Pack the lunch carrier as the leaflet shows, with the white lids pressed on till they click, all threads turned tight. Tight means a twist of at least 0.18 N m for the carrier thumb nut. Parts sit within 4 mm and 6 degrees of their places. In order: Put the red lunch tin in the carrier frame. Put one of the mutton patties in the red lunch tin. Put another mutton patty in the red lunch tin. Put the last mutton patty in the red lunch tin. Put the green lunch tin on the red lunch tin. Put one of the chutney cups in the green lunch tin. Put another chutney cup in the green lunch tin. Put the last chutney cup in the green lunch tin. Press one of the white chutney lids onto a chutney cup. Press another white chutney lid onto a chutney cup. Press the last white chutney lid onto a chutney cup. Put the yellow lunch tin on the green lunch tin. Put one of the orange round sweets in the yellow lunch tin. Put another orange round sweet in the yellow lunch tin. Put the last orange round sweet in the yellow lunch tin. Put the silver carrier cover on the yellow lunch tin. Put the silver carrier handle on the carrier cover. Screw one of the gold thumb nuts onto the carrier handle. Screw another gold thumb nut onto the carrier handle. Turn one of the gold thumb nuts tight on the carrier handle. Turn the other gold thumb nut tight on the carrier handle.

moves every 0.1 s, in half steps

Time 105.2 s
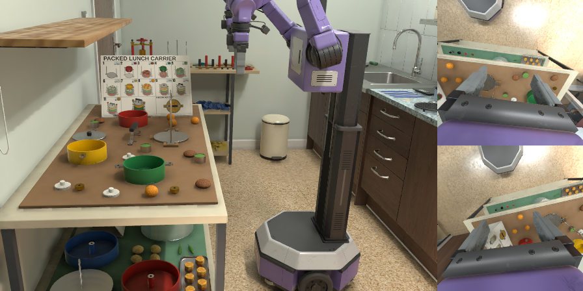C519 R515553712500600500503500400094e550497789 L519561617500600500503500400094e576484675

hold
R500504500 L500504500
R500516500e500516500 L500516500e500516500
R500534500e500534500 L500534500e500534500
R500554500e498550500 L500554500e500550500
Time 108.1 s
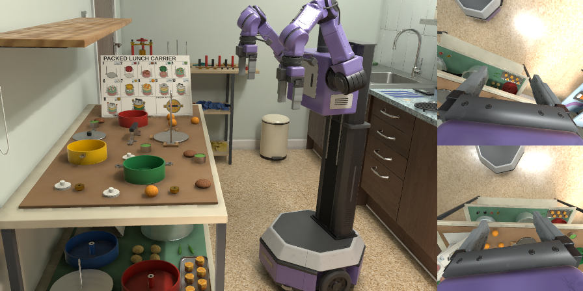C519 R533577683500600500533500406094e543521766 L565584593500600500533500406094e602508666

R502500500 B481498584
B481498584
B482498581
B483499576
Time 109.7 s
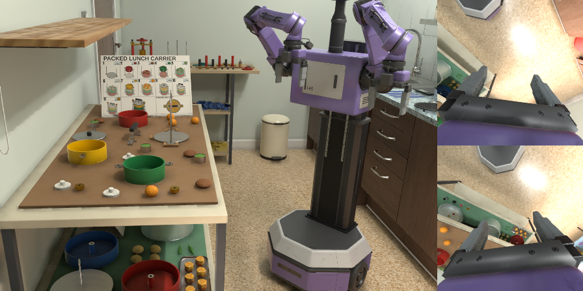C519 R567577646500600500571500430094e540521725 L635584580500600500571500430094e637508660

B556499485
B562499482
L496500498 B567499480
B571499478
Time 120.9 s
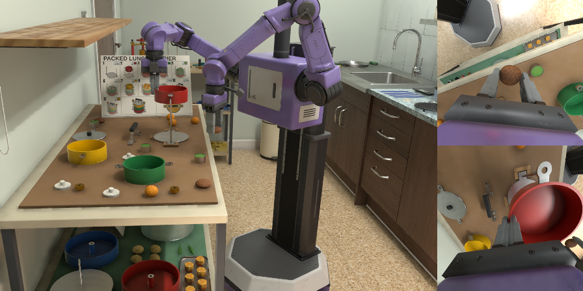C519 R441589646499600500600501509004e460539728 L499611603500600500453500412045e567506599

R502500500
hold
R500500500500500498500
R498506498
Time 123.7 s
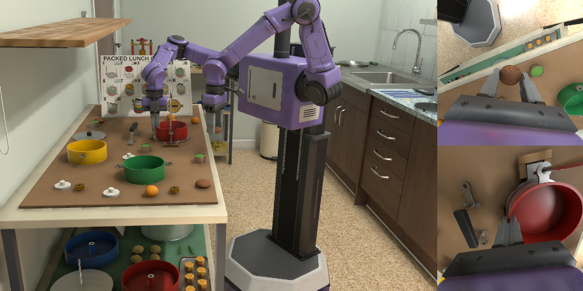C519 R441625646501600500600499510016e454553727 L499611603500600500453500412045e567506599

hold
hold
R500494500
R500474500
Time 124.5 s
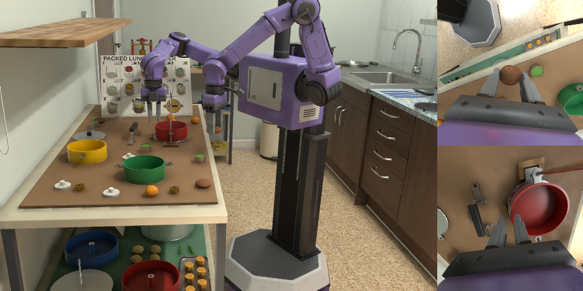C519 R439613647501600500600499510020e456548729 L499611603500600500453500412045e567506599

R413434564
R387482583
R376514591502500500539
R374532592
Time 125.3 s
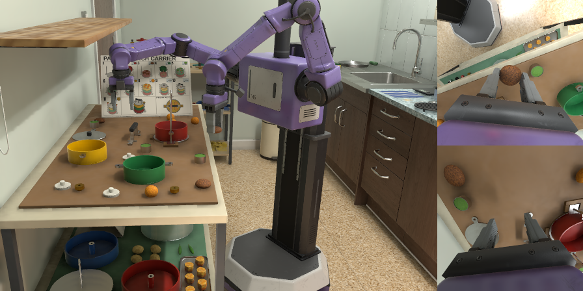C519 R401612674501600500600499510059e457552736 L499611603500600500453500412045e567506599

R374540592
R378538589
R383538583
R409540564
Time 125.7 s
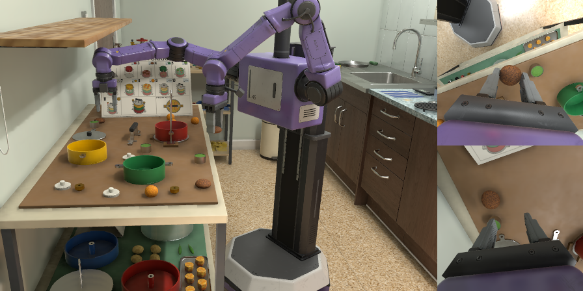C519 R381618690502600499600499509059e454556729 L499611603500600500453500412045e567506599

R438540543
R469530521
R486516509
hold
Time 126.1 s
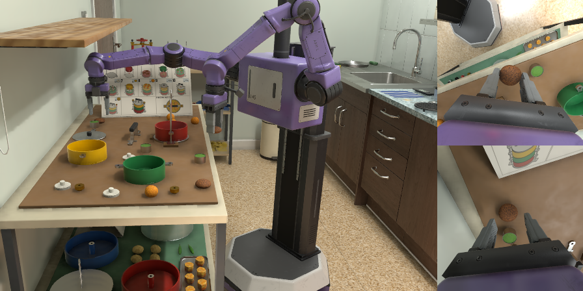C519 R373623695501600500600499509059e451561722 L499611603500600500453500412045e567506599

hold
hold
R498518500
R496534502500500502497
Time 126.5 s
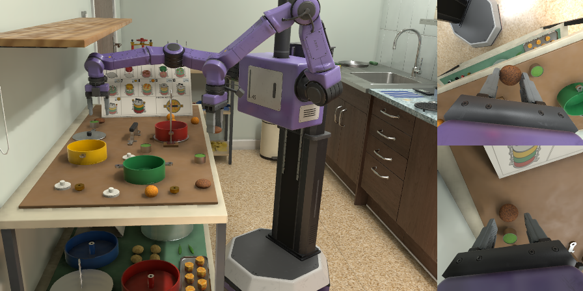C519 R372624695500600500600500509059e451562722 L499611603500600500453500412045e567506599

R496548502
R496548502500500500497
R498534502
R500518500500500500497
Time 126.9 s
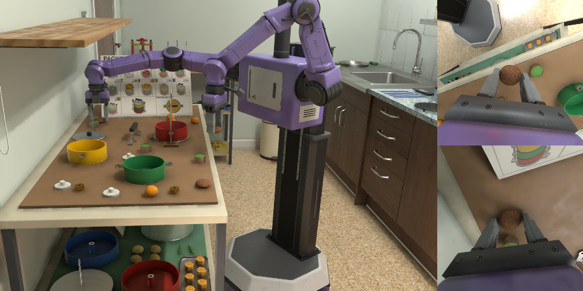C519 R372632696500600500600500509053e451565721 L499611603500600500453500412045e567506599

hold
R502500500500500500497
hold
R500500500500500500497
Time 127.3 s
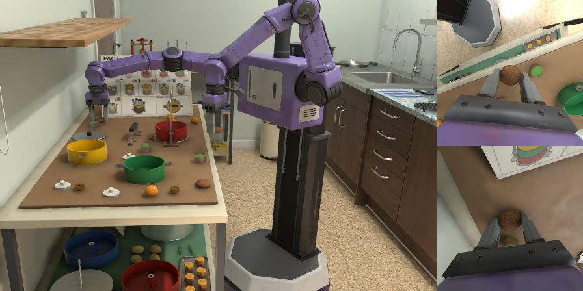C519 R372633696500600500600500509048e451566721 L499611603500600500453500412045e567506599

hold
hold
hold
R502478498
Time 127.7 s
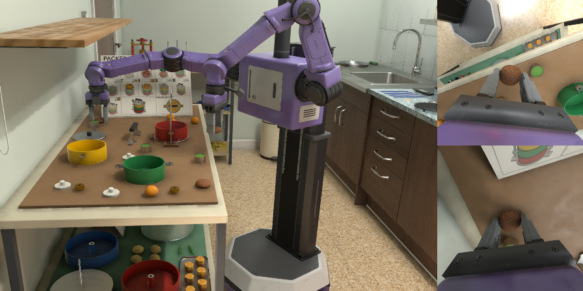C519 R372633696500600500600500509045e451566721 L499611603500600500453500412045e567506599

R510458494
R531444477500502500500
R558444457500504500500
R585454434500506500500
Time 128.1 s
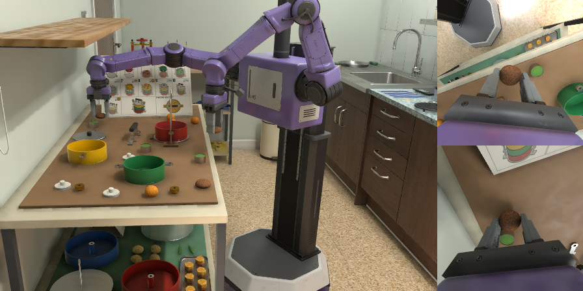C519 R376625692500600500600500508045e452560726 L499611603500600500453500412045e567506599

R603464421500508500500
R612470415500508500500
R614472413500510498500
R614474411500510498500
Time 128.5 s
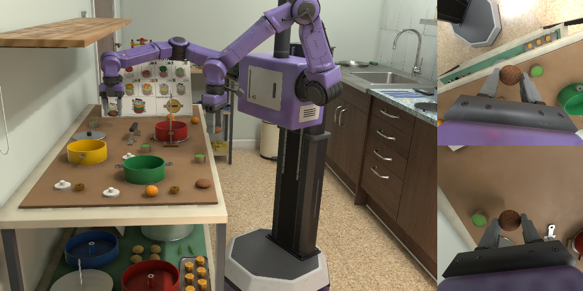C519 R393620679499600500600501503045e456555735 L499611603500600500453500412045e567506599

R616474411500510498500
R616474411500508498500
R616474411500508498500
R616474411500508498500
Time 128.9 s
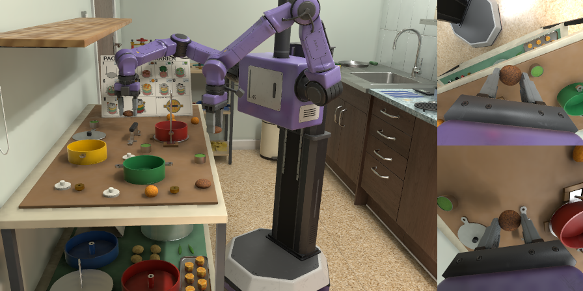C519 R413615664500600500600500498045e457551735 L499611603500600500453500412045e567506599

R612476413500508498500
R597478426500508500500
R576484441
R546490464498504498500
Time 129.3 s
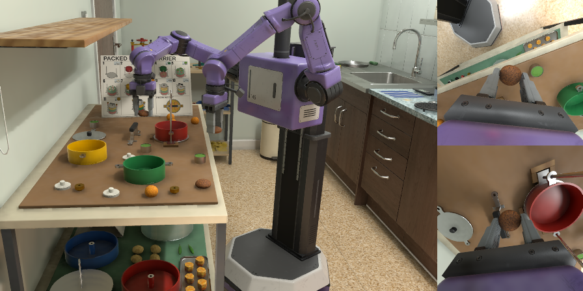C519 R430611651499600501600501494045e457548730 L499611603500600500453500412045e567506599

hold
hold
R500500500500500500500
hold
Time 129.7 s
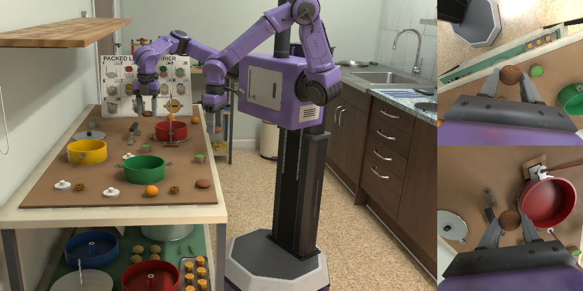C519 R433611649500600500600500493045e457548729 L499611603500600500453500412045e567506599

hold
B500500499
B500500490
B500500473
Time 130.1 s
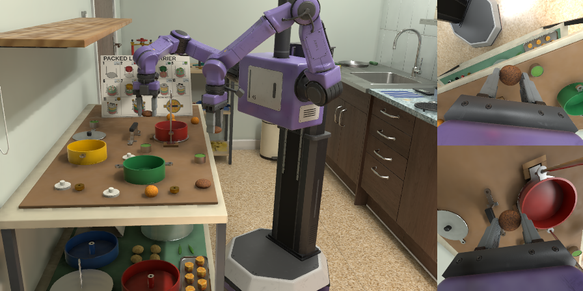C519 R432611650500600500600500492045e457547730 L498611603500600500453500412045e566506599

L500500502500502500500 B500500454
R500500504 L498500504 B500500441
R500500506 B500500435
B500500438
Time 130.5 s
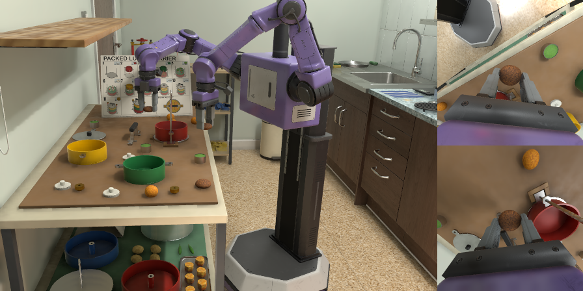C519 R431611668500600500598500480045e467547746 L490611613500600500441500419045e555506601

B500500449
B500500467
R500498496 B500500486
R500498494 L502500496
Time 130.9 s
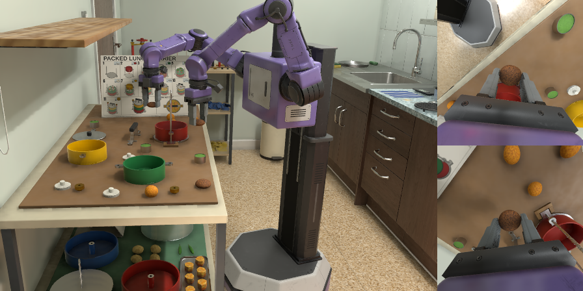C519 R432611687500600500594500467045e476548757 L483611625500600500431500427045e548506603

hold
hold
hold
hold
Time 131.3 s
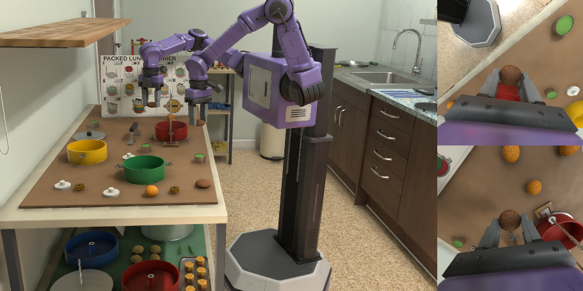C519 R431611685500600500595500467045e475547757 L484611624500600500431500427045e548506603

R520478507 L494478508500502500500
R543454514500502500500 L487454519500504500500
R571424525500504500500 L468426543500510500500
R592404534 L453418564500516500500
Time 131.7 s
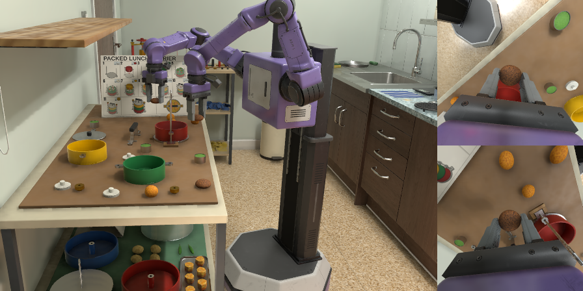C519 R437605687500600500594500467045e478546761 L481605627500600500430500429045e549506603

R602392540500504500500 L435446573500522500500
R604390540500506500500 L423490569500524500500
R592404534 L412534556500520500500
R573424527502504498500 L410562542502518500500
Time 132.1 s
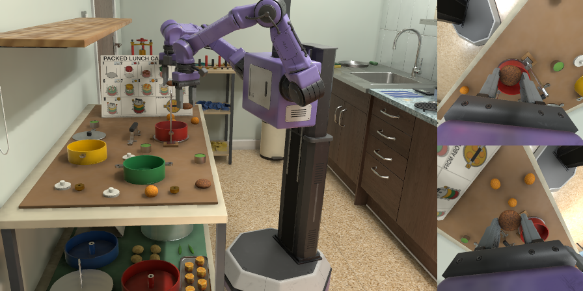C519 R452589693499600499593501464045e488543770 L471599637500600500422500437045e540511608

R545452516 L431596525
R522476507 L458622512500506502500e426562503
L484626505e442554499
L496610500
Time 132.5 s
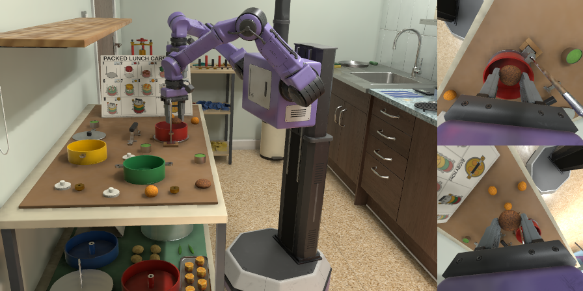C519 R459581696499600500593501463045e491542772 L460617642501600500418501442045e526521610

L500582500
L502556498e478524495
L502530500e488514493
Le494506492
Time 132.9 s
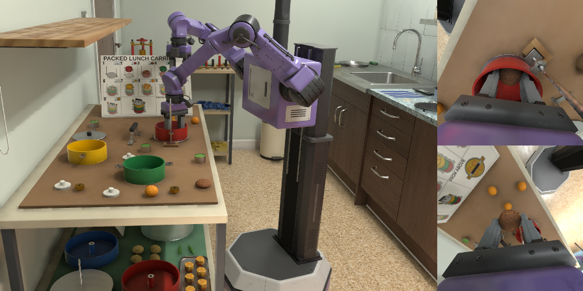C519 R460581696500600500593500463045e491542772 L460629642500600500418500442045e521526610

hold
hold
hold
hold
